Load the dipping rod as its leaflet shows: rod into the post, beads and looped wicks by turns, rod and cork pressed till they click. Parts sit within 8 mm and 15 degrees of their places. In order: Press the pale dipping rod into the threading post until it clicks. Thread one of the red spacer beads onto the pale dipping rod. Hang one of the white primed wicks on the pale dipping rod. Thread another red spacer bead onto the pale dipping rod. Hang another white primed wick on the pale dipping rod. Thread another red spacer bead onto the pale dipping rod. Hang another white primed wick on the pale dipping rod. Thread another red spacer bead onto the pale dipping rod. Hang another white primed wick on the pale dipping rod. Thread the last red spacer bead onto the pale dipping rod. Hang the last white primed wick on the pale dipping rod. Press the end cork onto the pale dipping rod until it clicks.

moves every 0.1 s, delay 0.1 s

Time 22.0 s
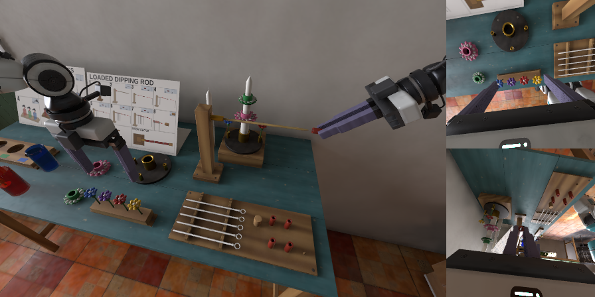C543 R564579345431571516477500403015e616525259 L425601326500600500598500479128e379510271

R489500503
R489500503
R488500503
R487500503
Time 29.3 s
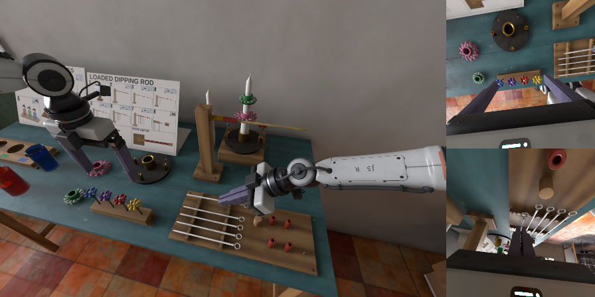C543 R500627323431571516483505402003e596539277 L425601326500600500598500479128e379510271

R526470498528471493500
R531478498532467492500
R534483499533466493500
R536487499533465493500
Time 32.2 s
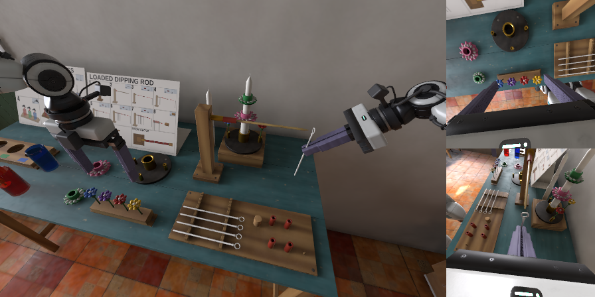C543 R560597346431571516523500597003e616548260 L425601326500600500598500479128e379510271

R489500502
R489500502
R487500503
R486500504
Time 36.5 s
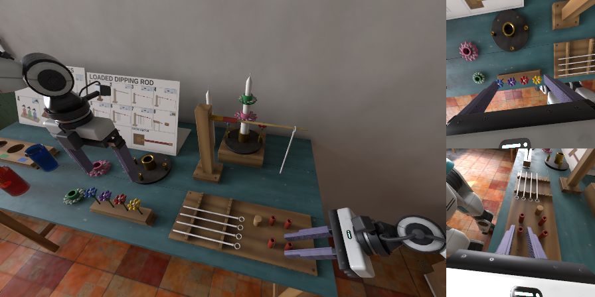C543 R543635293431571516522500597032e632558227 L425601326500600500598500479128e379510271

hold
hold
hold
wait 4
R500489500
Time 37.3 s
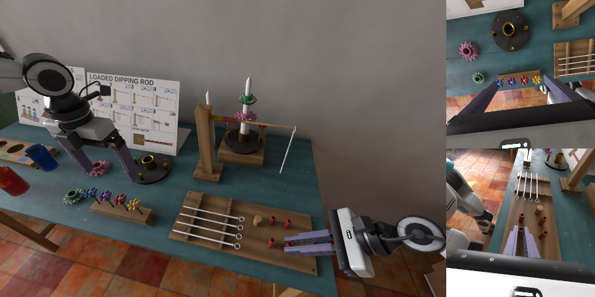C543 R543635293431571516522500597015e632558227 L425601326500600500598500479128e379510271

R501476500499501500500
R502465502493507501500
R503459505486514503500
R506461509476524506500
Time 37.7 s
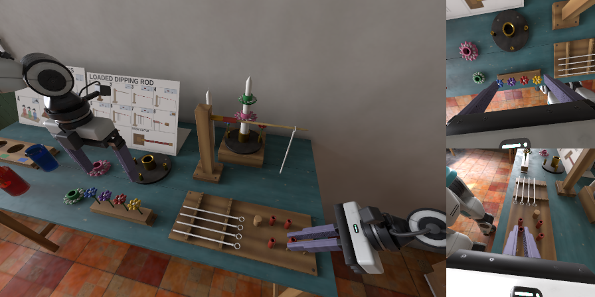C543 R544626293431571516527504596015e633554226 L425601326500600500598500479128e379510271

R509466514469532508500
R512472518465535509500
R515476522464536509500
R516479525465537508500e498488512
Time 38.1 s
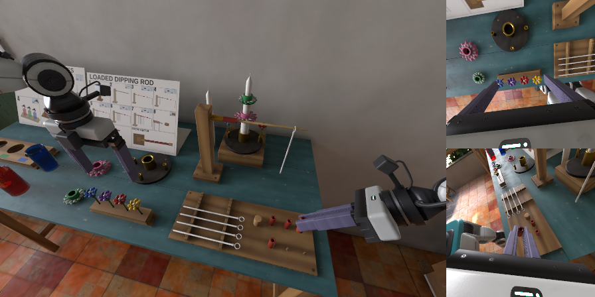C543 R548611299431571516561545565015e634548226 L425601326500600500598500479128e379510271

R517481525465537508500e497487514
R518482525464537508500
R518482526465536508500
R517482526465536508500
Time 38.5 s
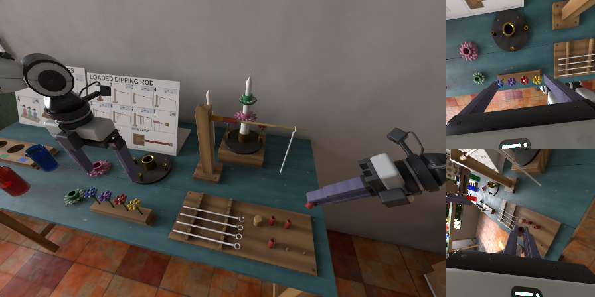C543 R554603309431571516572570502015e633543232 L425601326500600500598500479128e379510271

R517481526464537508500
R518481526464537508500
R518482525465537508500
R518482526465537508500
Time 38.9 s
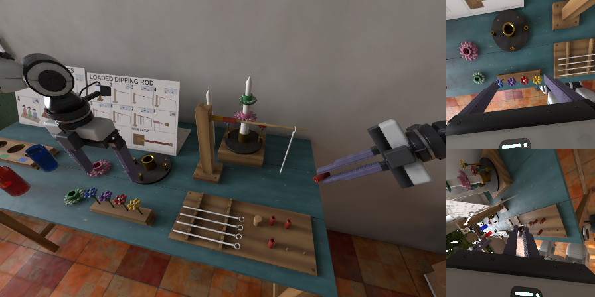C543 R563593321431571515538554424015e630539239 L425601326500600500598500479128e379510271

R518481527466535507500e488482522
R516480529472529506500
R513479531480521504500
R505483527489511502500
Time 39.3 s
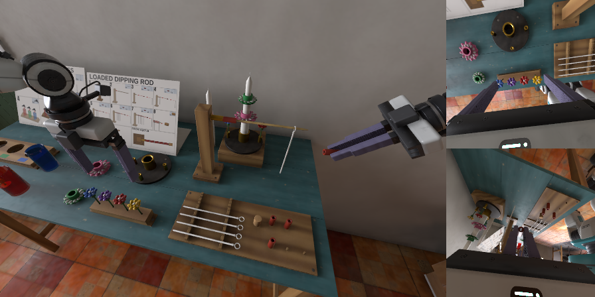C543 R571585333431571516488510401015e625532248 L425601326500600500598500479128e379510271

R497488521
R493493513500501500500
R493497507
hold
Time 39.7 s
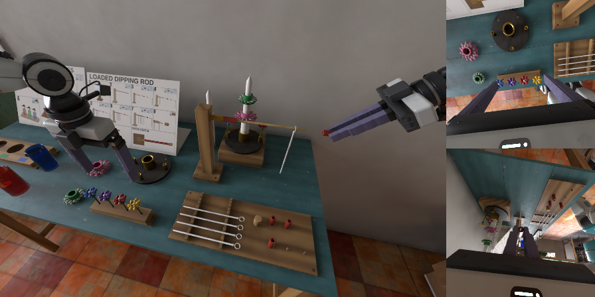C543 R571579343431571515478499403015e618530257 L425601326500600500598500479128e379510271

hold
R500501500
hold
hold
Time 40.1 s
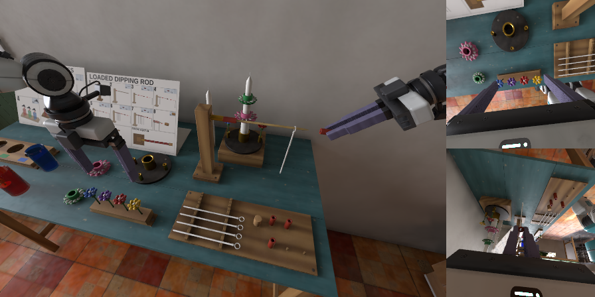C543 R570579344431571516477500403015e618530258 L425601326500600500598500479128e379510271

R494500501
R489499502
R487499503
R488500503
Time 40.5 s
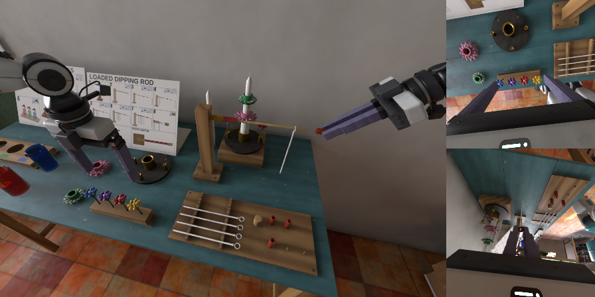C543 R566579344431571516477500403015e617530258 L425601326500600500598500479128e379510271

R489500502
R489500502
R489500503
R489500503
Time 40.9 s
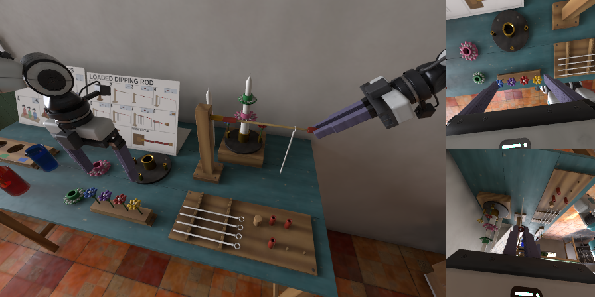C543 R561579345431571516478500403015e616530260 L425601326500600500598500479128e379510271

R488500503
R487500503
R486500503
R484500504
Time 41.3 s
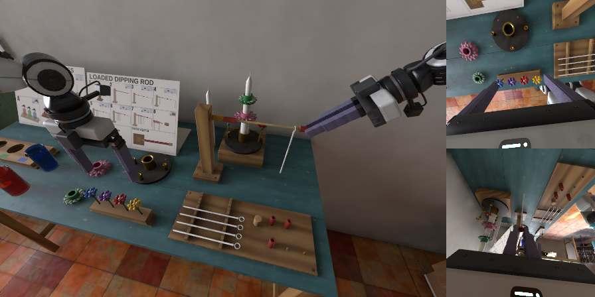C543 R556579347431571516478500403015e614529262 L425601326500600500598500479128e379510271

R481500505
R476500505
R470500507
R466499508
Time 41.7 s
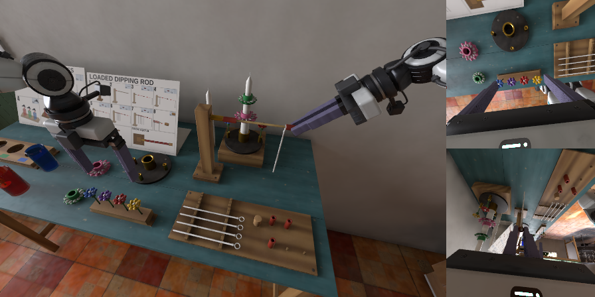C543 R546579349431571516478500403015e611529265 L425601326500600500598500479128e379510271

R461499509
R459500510
R462500510
R466500508
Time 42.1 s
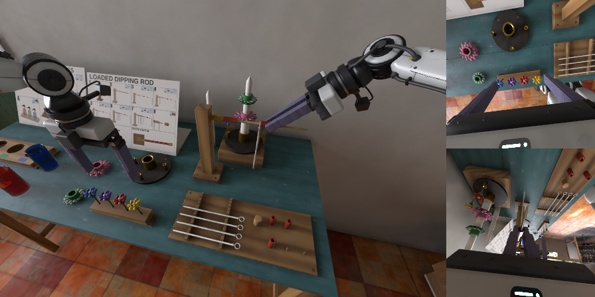C543 R531579352431571515478499403015e603528271 L425601326500600500598500479128e379510271

R472500507
R477500506
R483500504
R489500503500500500511
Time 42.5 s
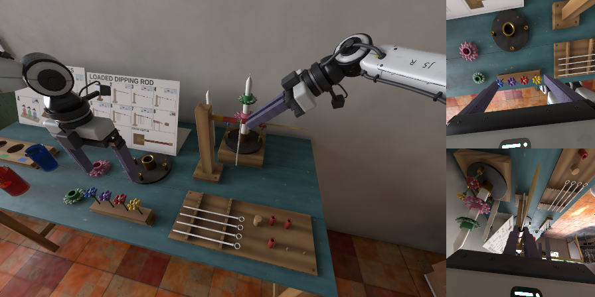C543 R517579355431571516478500403015e595528276 L425601326500600500598500479128e379510271

R495500501
hold
R500500500
hold
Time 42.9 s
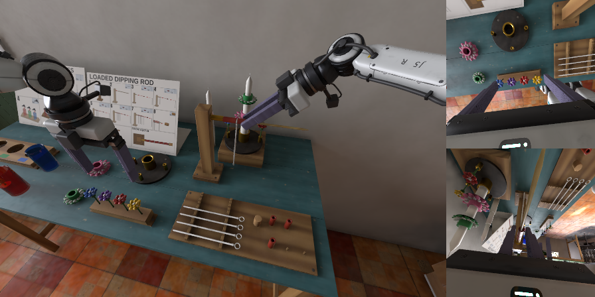C543 R515579356431571515478500403026e593528277 L425601326500600500598500479128e379510271

hold
hold
R501489498
R501480493
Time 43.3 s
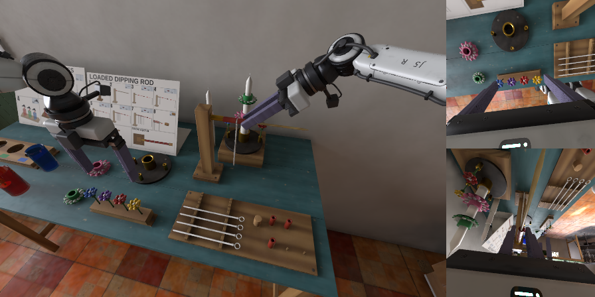C543 R516578356431571515478499403026e593528277 L425601326500600500598500479128e379510271

R497481479
R491489465
R487499457e523483480
R484508454500499500488
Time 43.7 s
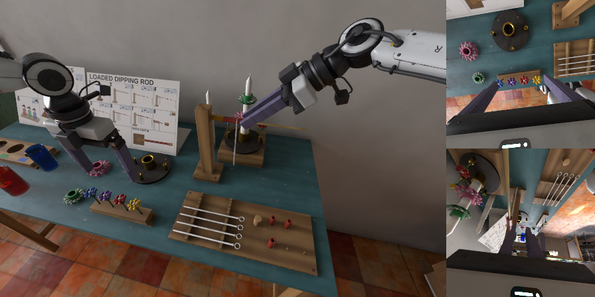C543 R513571345431571516477500403026e599522272 L425601326500600500598500479128e379510271

R482518455
R483528460
R484536469
R486543477
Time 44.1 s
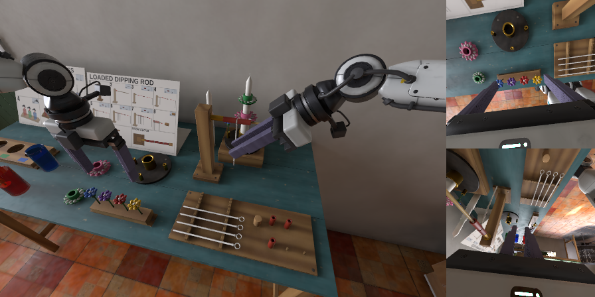C543 R506581326431571516478500403014e606518266 L425601326500600500598500479128e379510271

R487548484500500500500
R488550489
R489550491
R491550492
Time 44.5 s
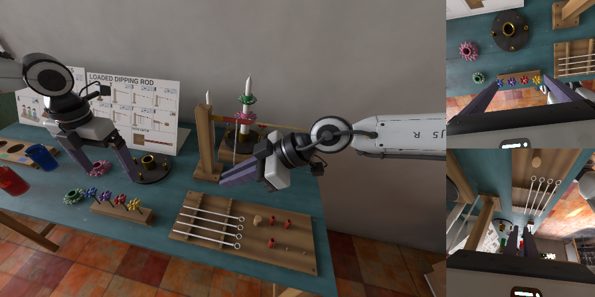C543 R500602320431571516478500403014e604523269 L425601326500600500598500479128e379510271

R492548494
R493544495
R495535497
R497526499
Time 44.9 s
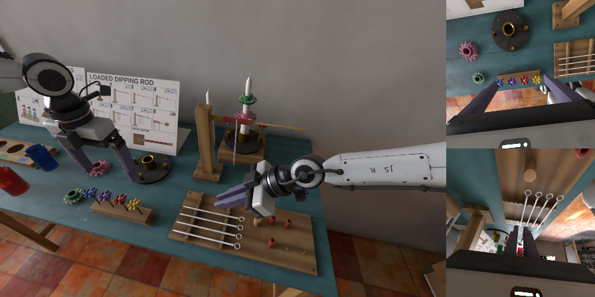C543 R496623317431571516478500402014e599534275 L425601326500600500598500479128e379510271

R499517500
R500509500
R500504500
hold
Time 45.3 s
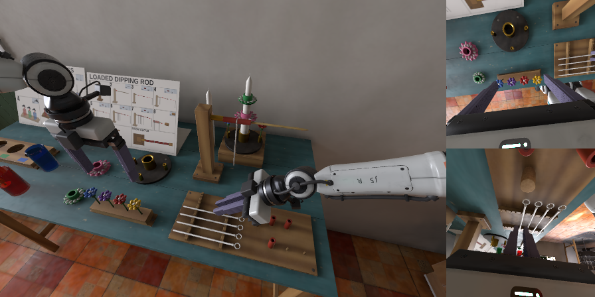C543 R496629317431571516478500403014e597539276 L425601326500600500598500479128e379510271

hold
R500500501
hold
hold
R500509499
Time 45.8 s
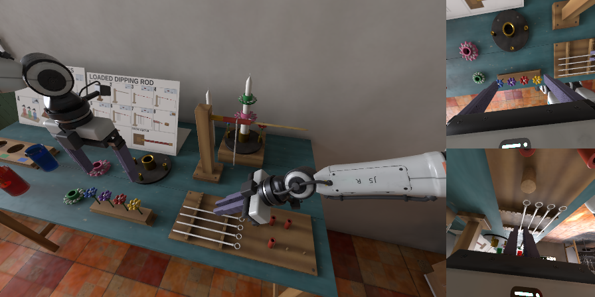C543 R496629317431571516478500403014e597539276 L425601326500600500598500479128e379510271

R500518499
R500519500
R500515501
R500508500
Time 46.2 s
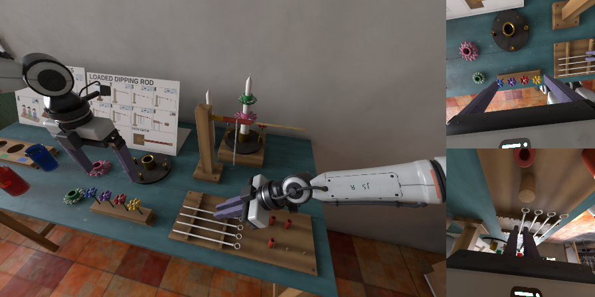C543 R496635317431571516478500402014e596544276 L425601326500600500598500479128e379510271

R500503500
hold
R500500500500500500486
hold
hold
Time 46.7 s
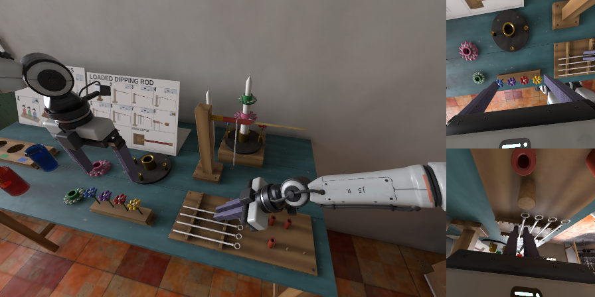C543 R496638317431571516478500402014e596546277 L425601326500600500598500479128e379510271

hold
hold
hold
R502489500
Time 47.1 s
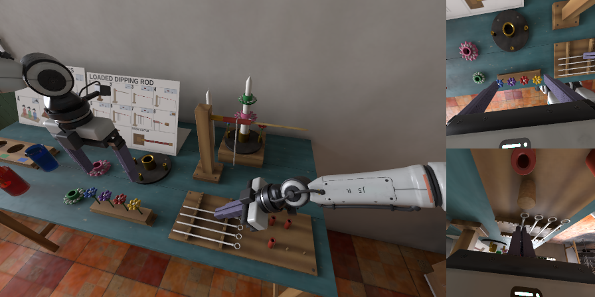C543 R496637317431571516478500402003e596546277 L425601326500600500598500479128e379510271

R503477500501499500500
R507468500504496499500e513481494
R512463499509490498500
R521464500519480496500
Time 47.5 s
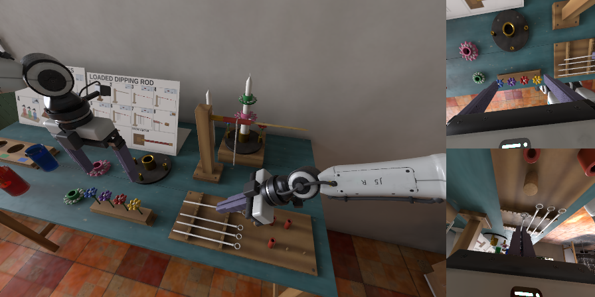C543 R498627317431571516482505402003e599540275 L425601326500600500598500479128e379510271

R527470501528470494500
R532478501532466492500
R535484501533466492500
R536487502534465493500
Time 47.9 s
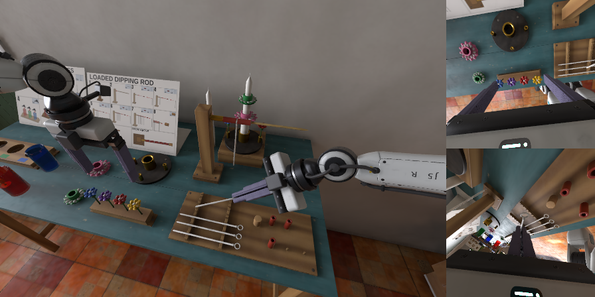C543 R511614317431571516527545415003e611539265 L425601326500600500598500479128e379510271

R537488503534465493500
R537488503534465492500
R537487502534465492500
R537488502534465492500
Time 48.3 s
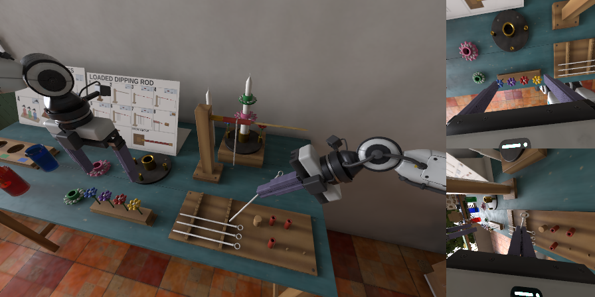C543 R527609318431571516566570472003e621545254 L425601326500600500598500479128e379510271

R537488503534465492500
R536488504534465492500
R536488505534465492500
R535489508534464492500e504500492
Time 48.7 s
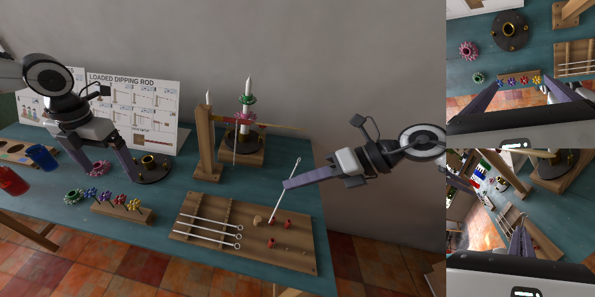C543 R544603320431571516569557544003e627548245 L425601326500600500598500479128e379510271

R534489513534465492500
R531489523533466492500
R527492530530469492500
R519494537520479495500
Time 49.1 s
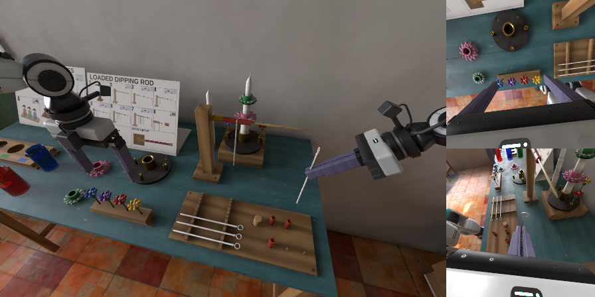C543 R558598328431570516536515592003e627549244 L425601326500600500598500479128e379510271

R511497539510490497500
R503498534
R498499525502500499500
R496500515
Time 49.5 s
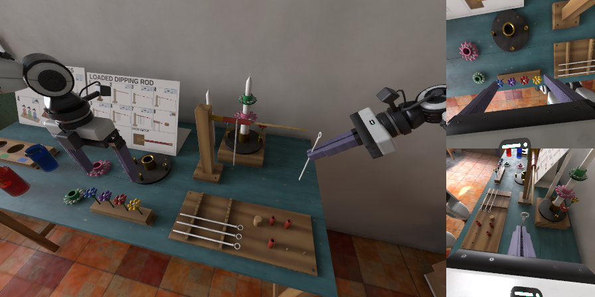C543 R562597342431570515522501598003e619550256 L425601326500600500598500479128e379510271

R495500508
hold
R498500501
hold
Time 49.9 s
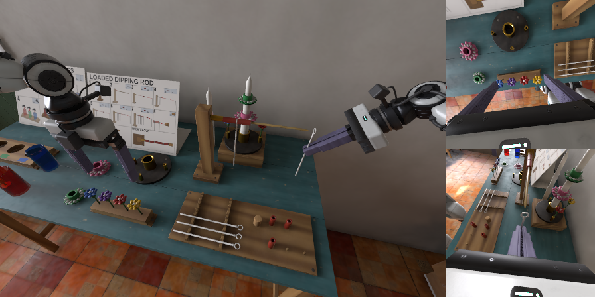C543 R561597345431571516522500597003e616550260 L425601326500600500598500479128e379510271

hold
R496500501
R491499501
R489499501
R490500502
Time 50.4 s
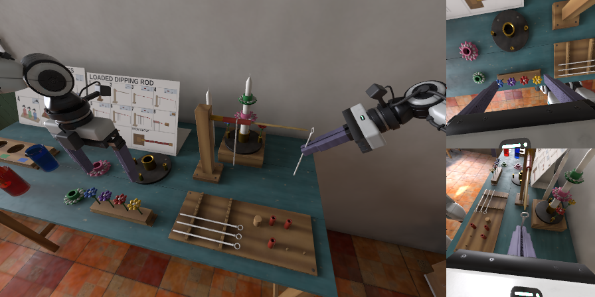C543 R559597346431571516523500597003e615550260 L425601326500600500598500479128e379510271

R488500503
R486500503
R485501503
R487501503
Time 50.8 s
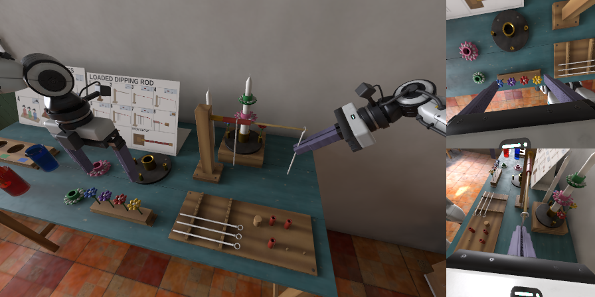C543 R553597347431571516522500597003e614550262 L425601326500600500598500479128e379510271

R490501503
R492500502500500500529
R496500501
hold
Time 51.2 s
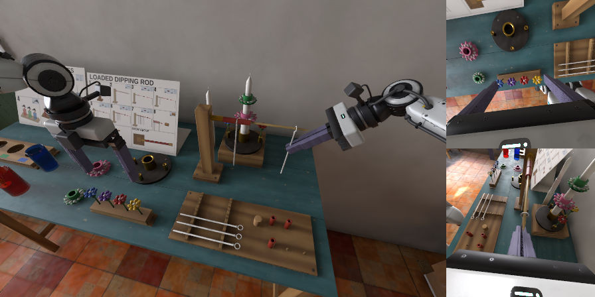C543 R549597348431571516523500597003e612550264 L425601326500600500598500479128e379510271

hold
hold
hold
hold
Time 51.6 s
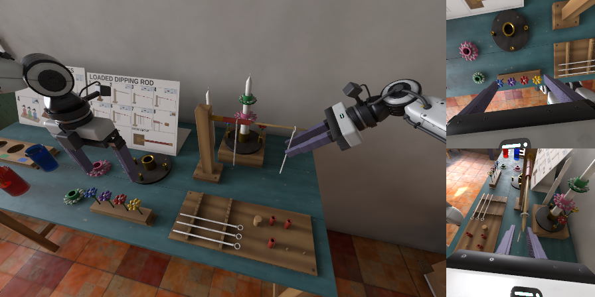C543 R548597348431571516523500597032e612550264 L425601326500600500598500479128e379510271

hold
R510500495
R519502489
R519509478
R512516466e524504470
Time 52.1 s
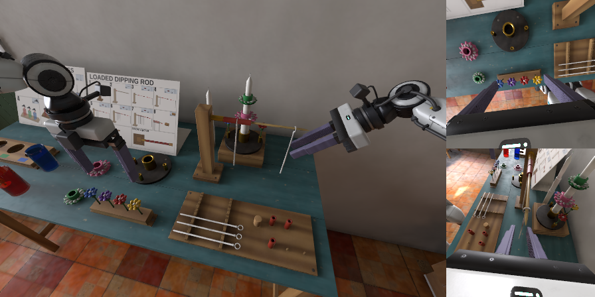C543 R553597346431571516523500597032e614551261 L425601326500600500598500479128e379510271

R502521459e524504467
R494525456
R491527456
R491527457
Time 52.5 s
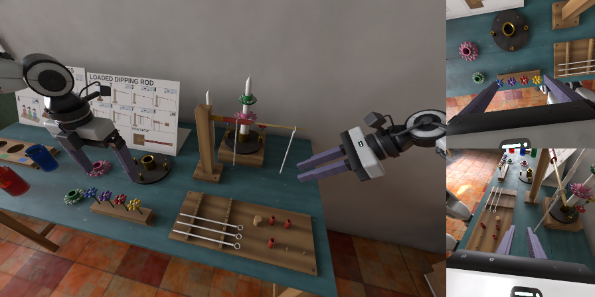C543 R554606329431571516523500597032e625553247 L425601326500600500598500479128e379510271

R491529461
R491529468
R493527478
R495523488
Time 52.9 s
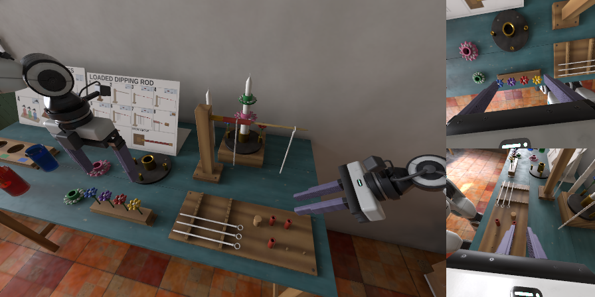C543 R550619312431571516523500597032e629556235 L425601326500600500598500479128e379510271

R496515495
R498509498
hold
R500502500
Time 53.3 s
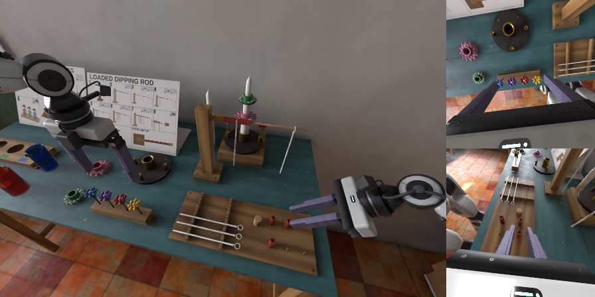C543 R549626309431571516523500597032e629559234 L425601326500600500598500479128e379510271

hold
hold
hold
R498510501
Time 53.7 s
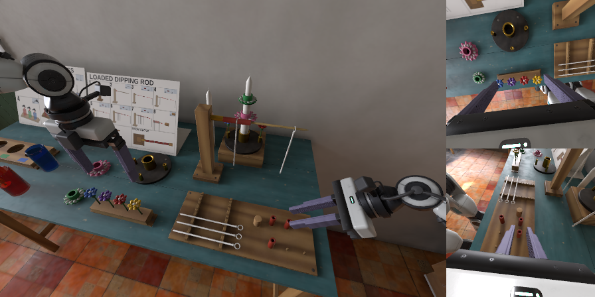C543 R549627309431571516523500597032e629559234 L425601326500600500598500479128e379510271

R496519501
R496521500
R498517501
R499510500
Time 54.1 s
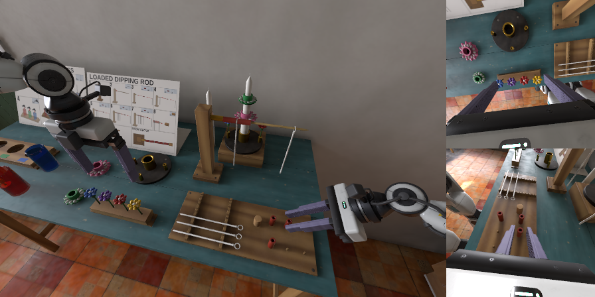C543 R547634309431571516523500597032e628562235 L425601326500600500598500479128e379510271

hold
hold
R500500500500500500468
hold
hold
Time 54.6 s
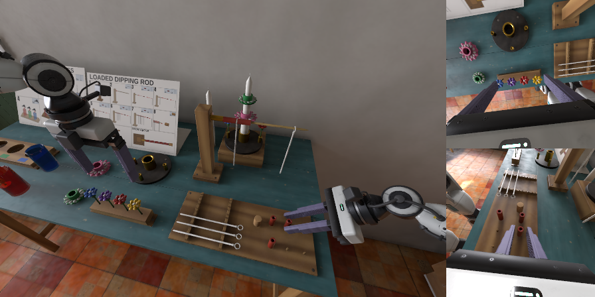C543 R547636309431571516523500597032e627563236 L425601326500600500598500479128e379510271

hold
hold
hold
R500489500
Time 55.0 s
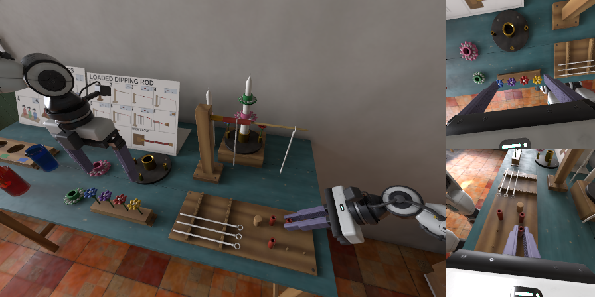C543 R547636309431571516523500597015e627563236 L425601326500600500598500479128e379510271

R500477500499501500500e504486501
R501467501492508501500
R503463503484516504500
R505465505475525506500
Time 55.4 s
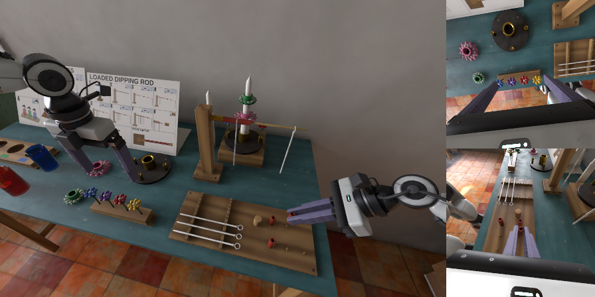C543 R547624309431571516531509595015e629558235 L425601326500600500598500479128e379510271

R506469507469532508500
R508473510466535508500
R511475513465535508500
R513477515466535508500
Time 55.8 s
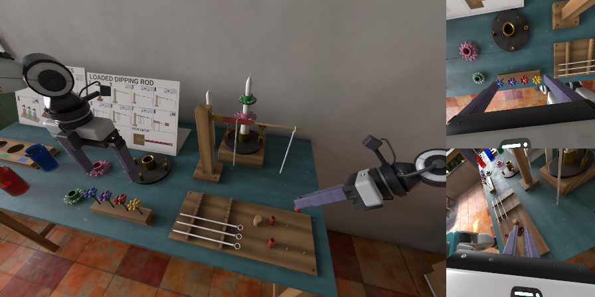C543 R551611313431571516565551556015e630552236 L425601326500600500598500479128e379510271

R515479516466536508500
R516480517466536508500
R516481518466536508500e497486510
R516481518465535508500e496483512
